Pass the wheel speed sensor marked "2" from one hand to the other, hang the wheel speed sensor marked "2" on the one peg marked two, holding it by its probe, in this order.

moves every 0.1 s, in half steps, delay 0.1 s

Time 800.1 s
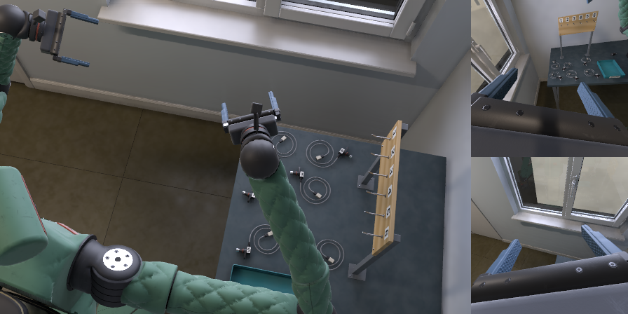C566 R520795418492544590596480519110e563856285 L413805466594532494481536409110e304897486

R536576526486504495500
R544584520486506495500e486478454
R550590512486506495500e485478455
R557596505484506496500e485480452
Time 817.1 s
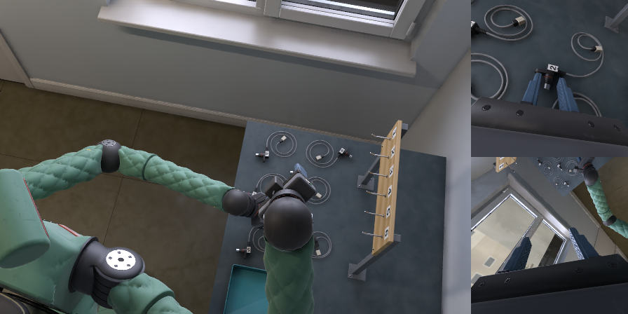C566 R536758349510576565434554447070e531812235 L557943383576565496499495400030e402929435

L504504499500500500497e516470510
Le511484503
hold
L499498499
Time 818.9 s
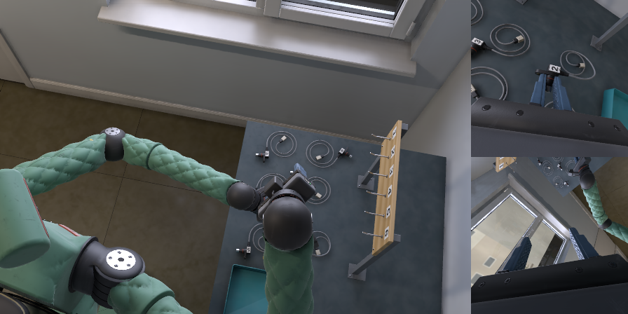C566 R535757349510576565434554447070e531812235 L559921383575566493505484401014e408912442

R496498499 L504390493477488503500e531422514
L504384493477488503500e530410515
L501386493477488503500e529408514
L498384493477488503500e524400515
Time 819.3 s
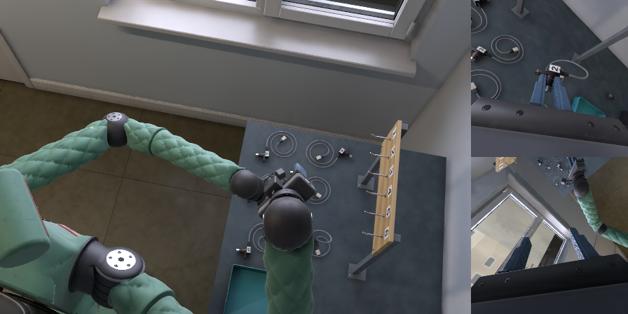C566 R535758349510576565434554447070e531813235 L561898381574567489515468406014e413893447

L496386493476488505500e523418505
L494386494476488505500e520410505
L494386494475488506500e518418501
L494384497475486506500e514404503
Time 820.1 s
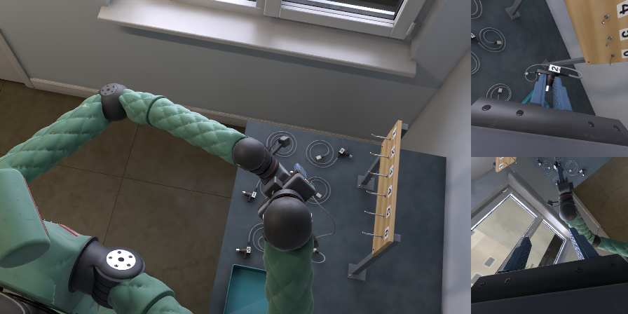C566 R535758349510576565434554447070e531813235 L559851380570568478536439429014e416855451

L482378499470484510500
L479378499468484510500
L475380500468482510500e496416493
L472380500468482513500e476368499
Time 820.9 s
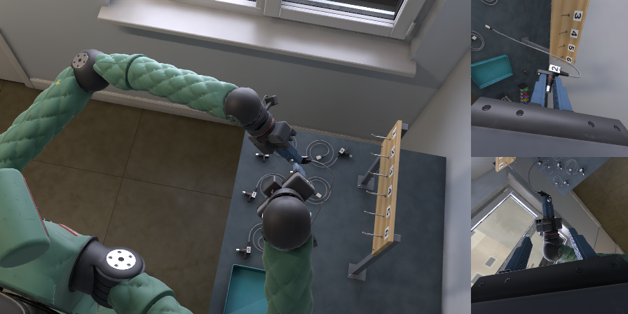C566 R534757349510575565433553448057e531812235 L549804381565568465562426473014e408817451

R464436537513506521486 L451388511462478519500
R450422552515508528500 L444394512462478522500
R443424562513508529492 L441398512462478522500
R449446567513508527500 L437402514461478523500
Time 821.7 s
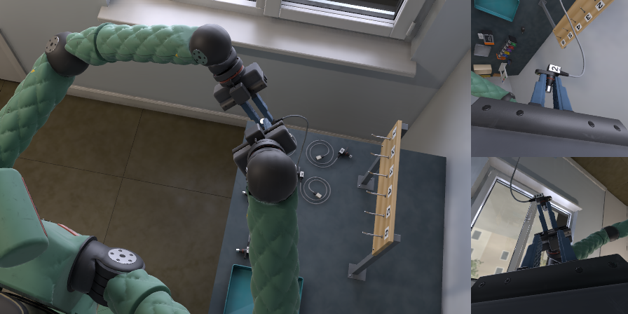C566 R520743375496567574416538461029e524791241 L525763388557565449582454534014e395797453

R495522526 L470470502486492512500
R493508507 L483484500
R493500502 L490490499
hold
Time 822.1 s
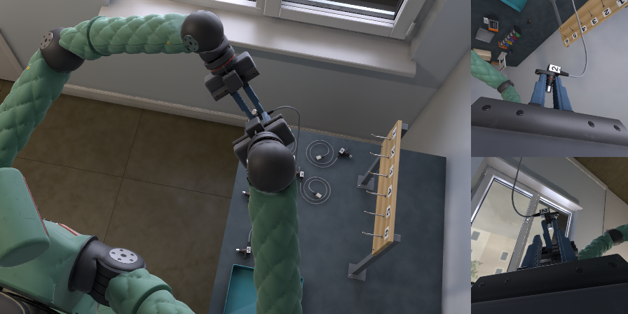C566 R520747379495566575416538461029e525792242 L521759388555565447583461539014e393796453

hold
hold
hold
hold
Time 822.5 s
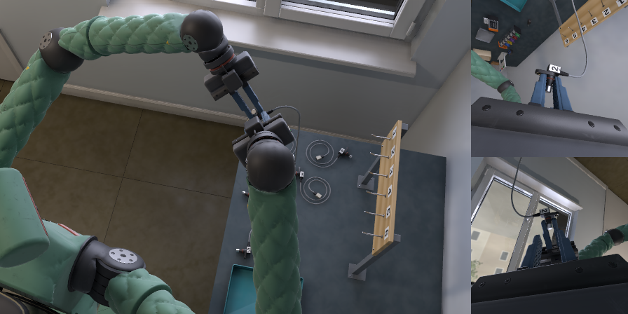C566 R520747379495566575416538461029e525791242 L521759389555565447583461539014e393796453

R499496496 L496498496
hold
hold
hold
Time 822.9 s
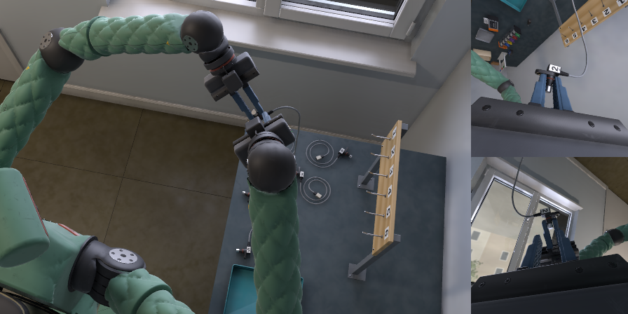C566 R521747379495566575416538461029e525792242 L521759388555565447583461539014e393796453

hold
hold
hold
hold
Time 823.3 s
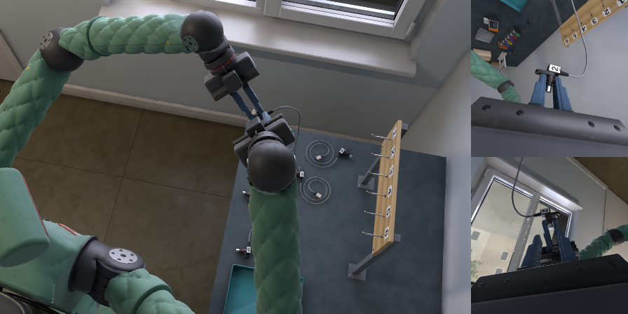C566 R521747379495566575416538461029e525792242 L521759388555565447583461539014e394796453

hold
R493502504501500499488
R490508513
R489516523
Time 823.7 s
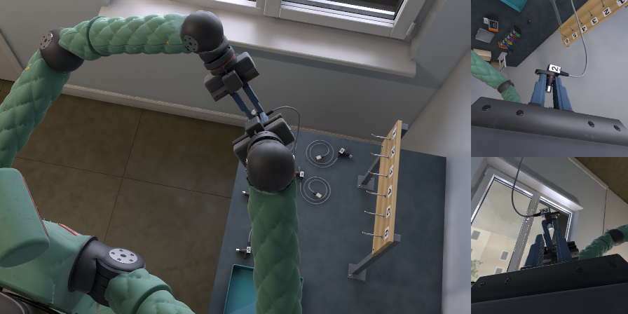C566 R520748380496566575417539461017e526792242 L521759388555565447583461539014e393796453

R488522530
R491522530
R492516523
R493512516
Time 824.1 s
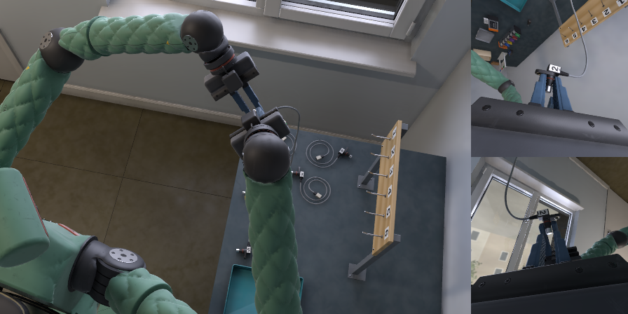C566 R519753386496566575416539461017e526791244 L521759388555565447583461539014e394796453

R496508510
R496504507
R496502504
hold
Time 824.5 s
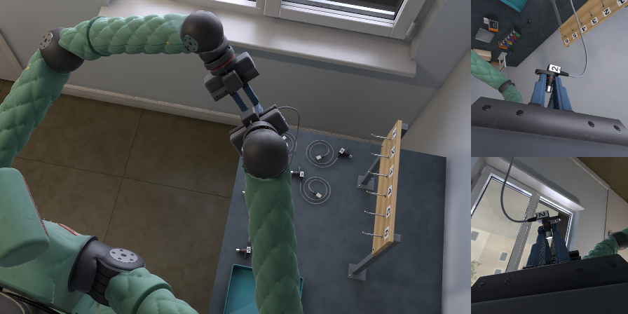C566 R519755388496566575417539461017e527791245 L521759388555565447583461539014e393796453

hold
R494496497501498499483
hold
R496496499500500500500
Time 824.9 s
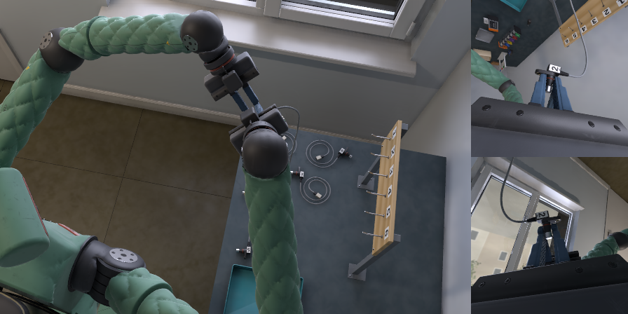C566 R519755388496565576417540461011e527791245 L521759388555565447583461539014e393796453

hold
hold
hold
hold
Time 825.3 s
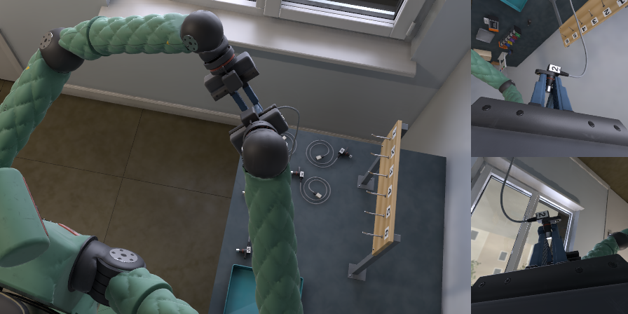C566 R519755389496566575417539461011e527791245 L521759388555565447583461539014e393796453

hold
hold
hold
hold
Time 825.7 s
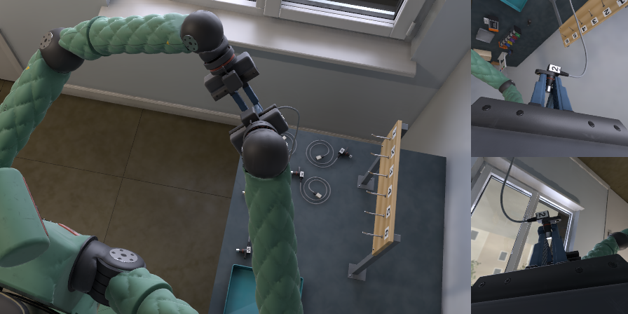C566 R519755388496566575417539461011e527791245 L521759388555565447583461539014e393796453

hold
hold
hold
hold
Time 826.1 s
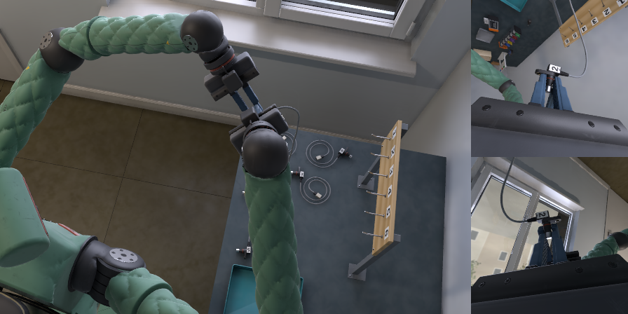C566 R519755388496566575417539461011e527791245 L521759388555565447583461539014e393796453

hold
hold
L497496497500500500514
hold
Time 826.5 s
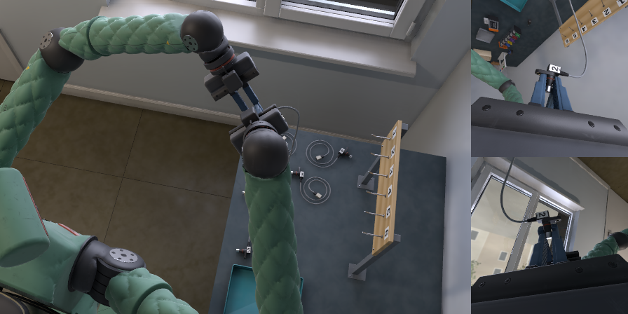C566 R519755388496566575417539461011e527791245 L521759388555565447583461539014e393796453

hold
hold
L493496499
L490494502
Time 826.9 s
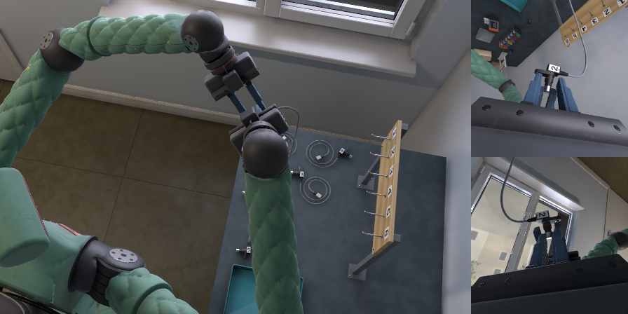C566 R519755388495566575417539461011e527791245 L521759388555565447583461539028e394796453

L483486512
L472474526e499504501
R500498500497498497500 L460460539499500499517
R513504507490496490500 L448446548
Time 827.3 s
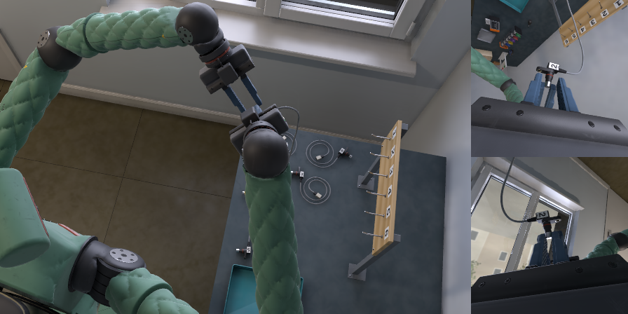C566 R519755388495566575417539461011e527791245 L518756392555565447583461539028e392795454

R530512512483492480500e506478531 L440436553500500500531
R546520519474490472500e504464542 L444442546
R558524523468486469500 L455452538500500500509
R564526523464484468500 L473470519
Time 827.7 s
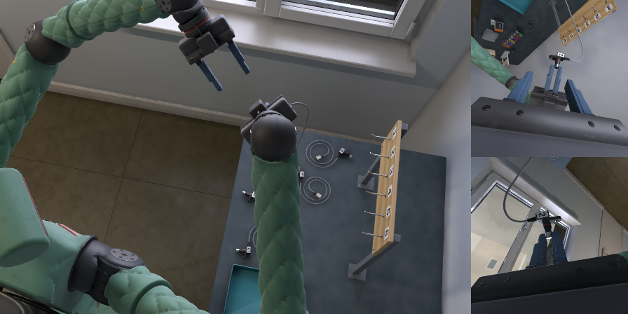C566 R529759393503578562428544447011e526783252 L506743404555564447583461539060e384791457

R564530523464482468500 L487486504
R563532522463482470500
R564534523461482471500
R563534522461480474500
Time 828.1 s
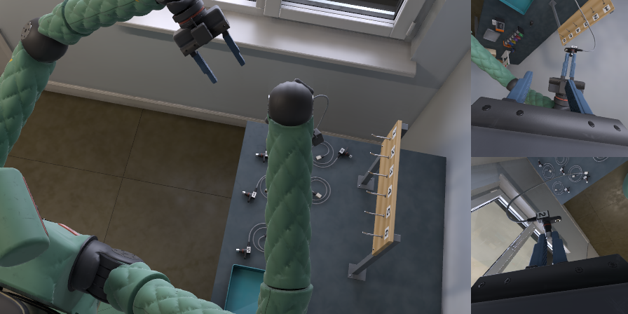C566 R543767398514591539446540426011e523771263 L506742405555564447583461539060e383790457

R560538522460480475500
R563540522459478477500
R561542523459478479500e508472580
R561544520459478482500
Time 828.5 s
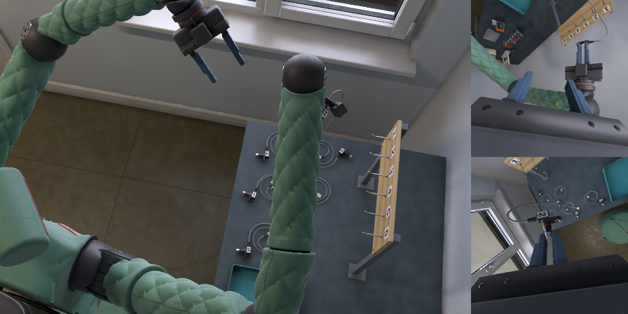C566 R557776403524596514465522409011e523763277 L505742405555564447583461539060e383790457

R561546520459480485500
R560548522457480487500
R560550522455478489500
R560552522455478492500
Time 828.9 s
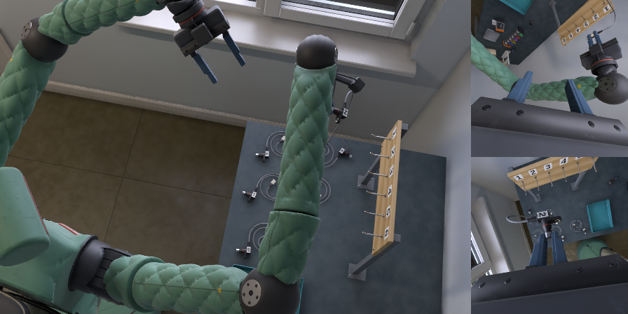C566 R571787407532594487481493402011e523758293 L505742405555564447583461539060e383790457

R560556522456480494500
R560560522455480495500
R554564519456482496500
R544576512460484498500e521518587
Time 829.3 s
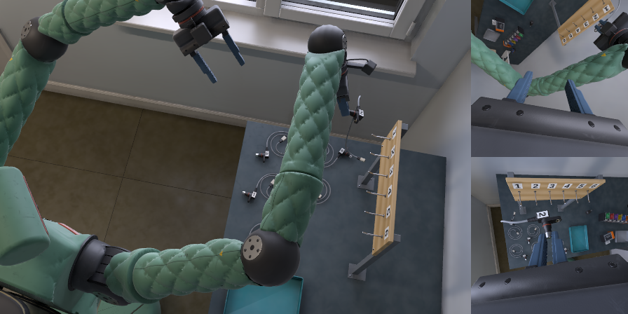C566 R583798412537586465493465407011e524757307 L505742405555564447583461539060e383790457

R533590504467486499500e528528572
R524604495473490502500e529534559
R515608493479492502500e529534553
R513606493482494502500e531536552
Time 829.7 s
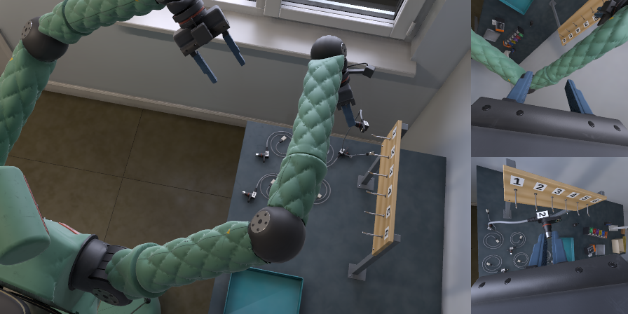C566 R591823413540575448502443418011e529762320 L505742405555564447583461539060e383789457

R511592494486496500500e529534548
R511578494492498500500
R510556496
R506532497
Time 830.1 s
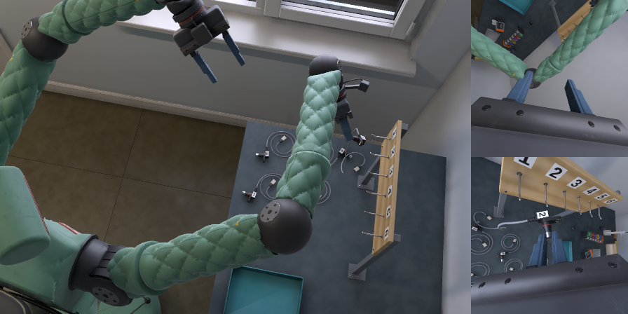C566 R594840412541572443504437423011e533766325 L505742405555564447583461539060e383789457

R501516496
hold
hold
hold
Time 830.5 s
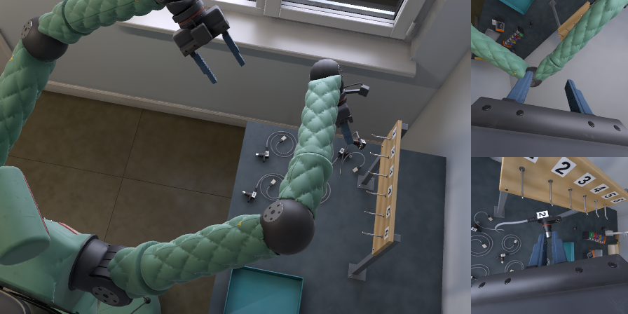C566 R595842411541572444504437422011e534767325 L505742404555564447583461539060e383789457

R497496500
hold
hold
hold
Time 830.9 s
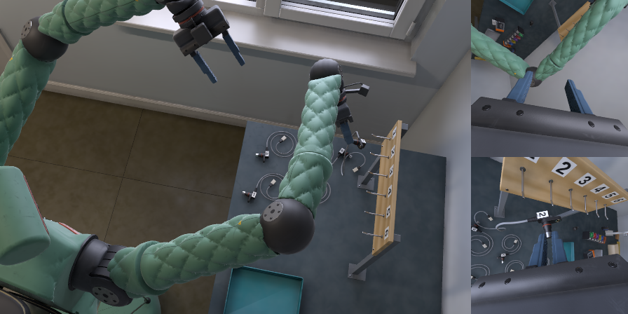C566 R595843412541572444504437422011e534768325 L505742405555564447583461539060e383789457

R497494497 L494496497
hold
hold
hold
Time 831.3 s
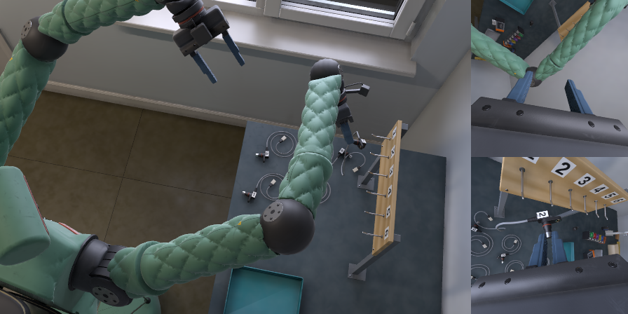C566 R595842412541572444504437422011e534767325 L505742405555564447583461539060e383789457

R503498497499500504500
R511502494502498510500
R518506490502498516500
R520508488502500516500
